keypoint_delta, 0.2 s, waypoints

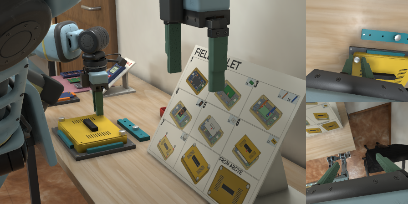R 52 182 696, -1 100 -1, 42 -1 -91, 110. L -177 471 1413, 0 100 0, 30 0 -95, 25. Base. Camera 1283, -1 31 95, 100 3 0

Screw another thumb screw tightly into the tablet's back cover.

R500500500 L500500500518500511482500489
